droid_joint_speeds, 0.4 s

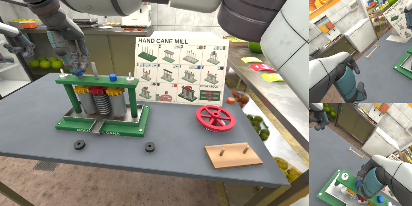R joints 150 -7 -87 79 82 -95 83, 682 329 223, -14 -6 -99, 99 2 -14, 10, tips 22 40 152, 34 70 154, 9 71 154. L joints -8 101 63 86 102 -69 -9, 742 616 215, 0 0 -100, -97 26 0, 17, tips 25 -32 134, 25 -84 136, 9 -54 93. Torso joints 234. Base. Head 7 36. Camera 279 11 395, 80 11 -59, 13 -99 0

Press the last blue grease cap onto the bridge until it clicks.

[-0.02, 0.00, -0.01, 0.02, -0.01, 0.01, 0.01, 1.00, 0.000, 0.000, 0.000, 0.000, 0.000, 0.000, 0.000, 0.000, 0.000, 0.00, 0.00, 0.00, 0.00, 0.00, 0.00, 0.00, 0.86, 0.000, 0.000, 0.000, 0.000, 0.000, 0.000, 0.000, 0.000, 0.000, 0.000, 0.000, 0.000, 0.000, 0.00, 0.00]
